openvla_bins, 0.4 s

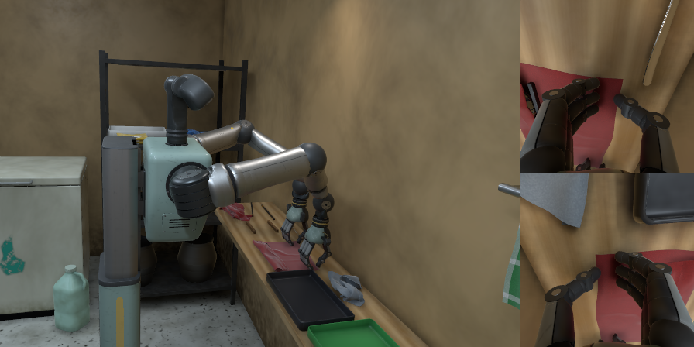R 196 328 1610, -12 97 20, -95 -5 -32, 21, tips 0 -19 143, 23 20 146, 0 20 146, -23 20 146. L 142 275 1821, -11 97 20, 95 4 32, 20, tips 0 19 143, 23 -20 145, 0 -19 146, -23 -20 146. Base. Camera 691, 6 -97 -23

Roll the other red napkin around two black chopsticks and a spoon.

123 128 126 128 128 128 28 128 130 128 128 126 128 128 126 128 128 126 128 123 129 126 128 128 128 23 128 126 128 128 130 128 128 130 128 128 131 128 128 128 128
